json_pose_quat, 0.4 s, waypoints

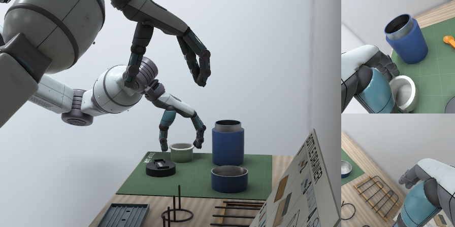R 567 -399 340, 0 0 -100, 100 0 0, 119, tips 21 -14 152, 30 130 154, 6 130 155. L 685 140 52, 0 -1 -100, -99 -15 0, 86, tips 21 -5 153, 30 -112 155, 6 -112 154. Base. Camera 419 -1517 505, 14 97 -21, 99 -15 -2
{"right": {"position": [0.567, -0.399, 0.340], "rotation": [0.000, 0.707, 0.707, 0.000], "gripper": 0.119, "thumb": [0.021, -0.014, 0.152], "index": [0.030, 0.130, 0.154], "middle": [0.006, 0.130, 0.155]}, "left": {"position": [0.685, 0.140, 0.052], "rotation": [0.002, 0.760, -0.650, 0.004], "gripper": 0.086, "thumb": [0.021, -0.005, 0.153], "index": [0.030, -0.112, 0.155], "middle": [0.006, -0.112, 0.154]}, "base": [0.000, 0.000, 0.000]}

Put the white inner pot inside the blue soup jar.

{"left": {"gripper": 0.065, "thumb": [0.021, -0.017, 0.153], "index": [0.030, -0.100, 0.154], "middle": [0.006, -0.100, 0.154]}}
